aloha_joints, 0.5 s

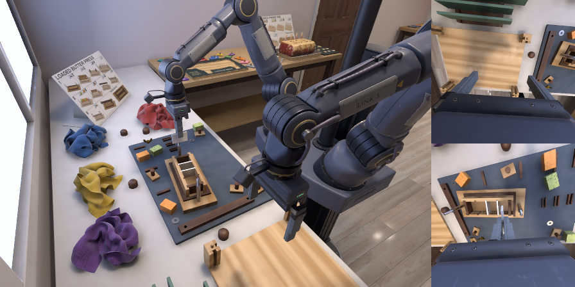R joints -6 27 -9 94 -10 58 7, 486 -227 989, 1 13 -99, -8 -99 -13, 4. L joints -7 20 -5 90 -19 72 9, 471 250 1064, 0 0 -100, 0 -100 0, 110. Torso joints 529. Base. Camera 743 493 1486, -40 -71 -58, -88 48 2
[-0.129, 0.351, -0.088, 1.564, -0.337, 1.261, 0.156, 1.00, -0.107, 0.475, -0.164, 1.637, -0.172, 1.021, 0.127, 0.03, 0.529, 0.000, 0.000, 0.000]

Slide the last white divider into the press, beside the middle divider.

[-0.129, 0.351, -0.087, 1.564, -0.336, 1.261, 0.155, 1.00, -0.238, 0.631, -0.122, 1.672, -0.129, 0.846, 0.340, 0.00, 0.529, 0.000, 0.000, 0.000]
